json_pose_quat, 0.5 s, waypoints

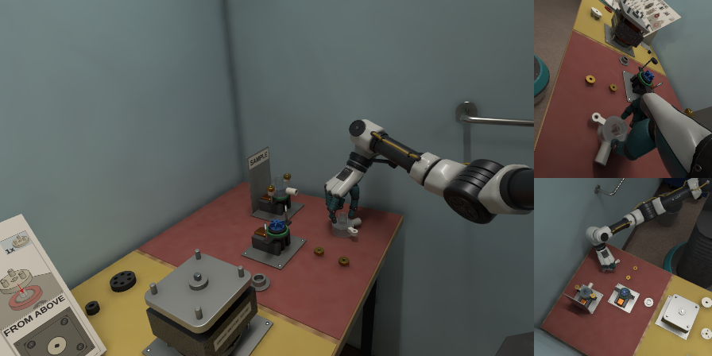R 515 -492 53, 0 0 -100, 50 87 0, 27, tips 15 18 124, 15 76 125, 6 44 74, -10 40 66, -22 39 60. Base. Camera 232 261 526, 53 -75 -40, -83 -55 -7
{"arm": {"position": [0.515, -0.492, 0.053], "rotation": [0.002, 0.259, 0.966, 0.000], "gripper": 0.027, "thumb": [0.015, 0.018, 0.124], "index": [0.015, 0.076, 0.125], "middle": [0.006, 0.044, 0.074], "ring": [-0.010, 0.040, 0.066], "little": [-0.022, 0.039, 0.060]}, "base": [0.000, 0.000, 0.000]}

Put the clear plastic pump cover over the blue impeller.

{"arm": {"position": [0.515, -0.493, 0.053], "gripper": 0.018, "thumb": [0.015, 0.025, 0.124], "index": [0.015, 0.067, 0.125], "little": [-0.021, 0.039, 0.060]}, "base": [0.000, 0.001, 0.000]}
